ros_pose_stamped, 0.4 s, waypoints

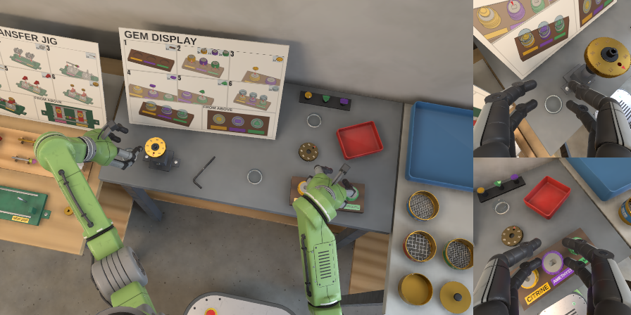R 540 -147 74, 51 -25 -82, -45 -90 0, 31, tips 18 -24 146, 18 23 145, -18 27 146, -18 -26 146. L 537 410 71, 43 -36 -82, -64 -77 0, 49, tips 18 32 147, 18 -32 147, -18 -32 147, -18 32 147. Base. Camera 176 40 1301, 30 6 -95, 20 -98 0
right_pose: {position: {x: 0.5399, y: -0.1470, z: 0.0742}, orientation: {x: 0.929, y: -0.219, z: 0.292, w: 0.067}}
right_gripper: {position: 0.0314}
right_thumb: {thumb_x: 0.0183, thumb_y: -0.0241, thumb_z: 0.1456}
right_index: {index_x: 0.0184, index_y: 0.0233, index_z: 0.1454}
right_middle: {middle_x: -0.0184, middle_y: 0.0267, middle_z: 0.1462}
right_ring: {ring_x: -0.0184, ring_y: -0.0259, ring_z: 0.1462}
left_pose: {position: {x: 0.5367, y: 0.4095, z: 0.0712}, orientation: {x: 0.897, y: -0.327, z: 0.278, w: 0.101}}
left_gripper: {position: 0.0486}
left_thumb: {thumb_x: 0.0184, thumb_y: 0.0323, thumb_z: 0.1468}
left_index: {index_x: 0.0184, index_y: -0.0323, index_z: 0.1466}
left_middle: {middle_x: -0.0184, middle_y: -0.0323, middle_z: 0.1466}
left_ring: {ring_x: -0.0184, ring_y: 0.0323, ring_z: 0.1466}
base: {forward: 0.0000, left: 0.0000, turn_left: 0.000}

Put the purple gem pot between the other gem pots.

right_pose: {position: {x: 0.5403, y: -0.1490, z: 0.0642}, orientation: {x: 0.926, y: -0.233, z: 0.289, w: 0.072}}
right_gripper: {position: 0.0323}
right_thumb: {thumb_x: 0.0183, thumb_y: -0.0246, thumb_z: 0.1456}
right_index: {index_x: 0.0184, index_y: 0.0234, index_z: 0.1454}
right_middle: {middle_x: -0.0184, middle_y: 0.0244, middle_z: 0.1463}
right_ring: {ring_x: -0.0184, ring_y: -0.0238, ring_z: 0.1454}
left_pose: {position: {x: 0.5373, y: 0.4099, z: 0.0708}, orientation: {x: 0.897, y: -0.327, z: 0.279, w: 0.101}}
left_gripper: {position: 0.0488}
left_thumb: {thumb_x: 0.0184, thumb_y: 0.0322, thumb_z: 0.1468}
left_index: {index_x: 0.0184, index_y: -0.0328, index_z: 0.1469}
left_middle: {middle_x: -0.0184, middle_y: -0.0328, middle_z: 0.1469}
left_ring: {ring_x: -0.0184, ring_y: 0.0327, ring_z: 0.1469}
base: {forward: 0.0003, left: 0.0000, turn_left: 0.000}
